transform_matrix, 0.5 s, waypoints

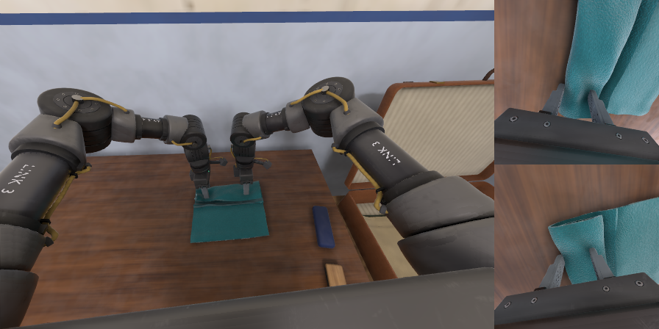R 516 -40 144, -14 1 -99, -99 -1 14, 48. L 515 122 142, -15 0 -99, -99 0 15, 45. Base. Head -6 49. Camera 127 -8 732, 66 -7 -75, -10 -100 0
right matrix: 0.004 -0.990 -0.143 0.516 -1.000 -0.005 0.005 -0.040 -0.006 0.143 -0.990 0.144; gripper: 0.048
left matrix: 0.001 -0.989 -0.146 0.515 -1.000 -0.001 0.003 0.122 -0.003 0.146 -0.989 0.142; gripper: 0.045
base: 0.000 0.000 0.000
head: -0.099 0.851

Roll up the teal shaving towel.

right matrix: 0.004 -0.998 -0.063 0.504 -1.000 -0.005 0.008 -0.040 -0.009 0.063 -0.998 0.144; gripper: 0.038
left matrix: 0.000 -0.998 -0.065 0.504 -1.000 0.000 0.002 0.123 -0.002 0.065 -0.998 0.142; gripper: 0.020
